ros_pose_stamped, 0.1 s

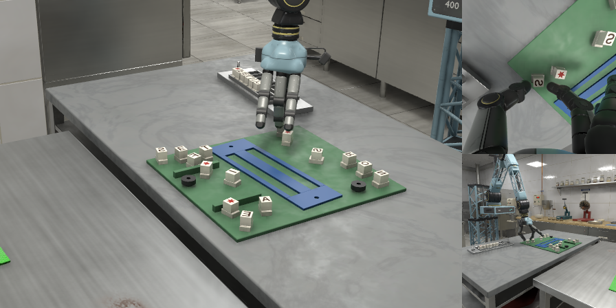R 604 -233 56, 10 7 -99, 85 52 12, 30, tips 0 -28 176, 30 125 157, 0 26 178, -30 124 157. Camera 1883 733 702, -68 -60 -42, -66 75 2
pose: {position: {x: 0.6037, y: -0.2332, z: 0.0557}, orientation: {x: 0.489, y: 0.870, z: 0.054, w: 0.028}}
gripper: {position: 0.0299}
thumb: {thumb_x: 0.0000, thumb_y: -0.0275, thumb_z: 0.1762}
index: {index_x: 0.0303, index_y: 0.1245, index_z: 0.1569}
middle: {middle_x: 0.0000, middle_y: 0.0256, middle_z: 0.1784}
ring: {ring_x: -0.0303, ring_y: 0.1244, ring_z: 0.1569}

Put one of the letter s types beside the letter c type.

pose: {position: {x: 0.6040, y: -0.2333, z: 0.0448}, orientation: {x: 0.489, y: 0.870, z: 0.054, w: 0.029}}
gripper: {position: 0.0300}
thumb: {thumb_x: 0.0000, thumb_y: -0.0279, thumb_z: 0.1762}
index: {index_x: 0.0303, index_y: 0.1243, index_z: 0.1571}
middle: {middle_x: 0.0000, middle_y: 0.0259, middle_z: 0.1784}
ring: {ring_x: -0.0303, ring_y: 0.1241, ring_z: 0.1568}
